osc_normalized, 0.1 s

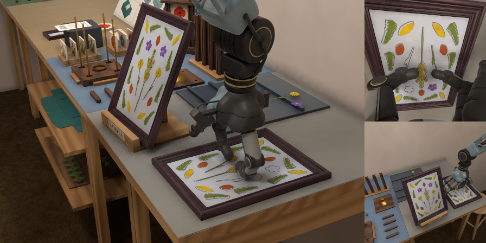R 657 -184 15, -1 10 -99, -7 99 10, 27, tips 0 -27 158, 30 125 157, 0 24 160, -30 124 157. Camera 252 -1013 560, 30 85 -44, 93 -36 -4

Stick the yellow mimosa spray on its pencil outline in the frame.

[-0.012, 0.024, 0.004, 0.000, 0.000, 0.000, 0.64, 0.000, 0.000, 0.000, 0.000, 0.000, 0.000, 0.000, 0.000, 0.000, 0.000, 0.000, 0.000]
